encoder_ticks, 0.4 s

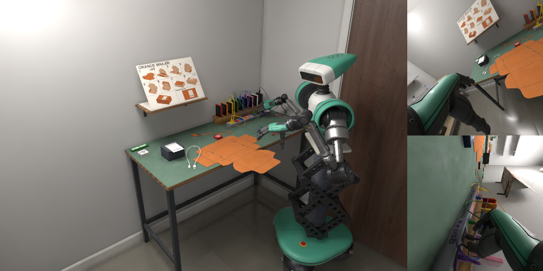R joints -8 23 74 93 78 -75 -121, 290 -691 913, 58 -56 -59, 75 65 12, 15, tips 15 26 124, 15 68 125, 6 43 74, -10 41 66, -22 39 60. L joints 7 48 45 132 85 -96 -6, 370 341 1129, 24 -13 -96, -84 46 -27, 96, tips 15 12 123, 21 -106 124, 4 -106 125, -13 -107 122, -28 -104 102. Torso joints 273. Base. Camera 599 1632 1763, 7 -91 -42, -100 -6 -4
1958,2311,2885,3104,2941,1190,673,15,15,26,124,15,68,125,6,43,74,-10,41,66,-22,39,60,2131,2591,2555,3552,3015,951,1976,96,15,12,123,21,-106,124,4,-106,125,-13,-107,122,-28,-104,102,273,0,0,2048

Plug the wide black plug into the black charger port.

1934,2205,2884,3307,2807,1268,837,37,15,9,124,15,85,125,6,43,74,-10,41,66,-21,39,60,2131,2591,2555,3552,3015,952,1976,96,15,12,123,21,-106,124,4,-106,125,-13,-107,122,-28,-104,102,273,0,0,2048
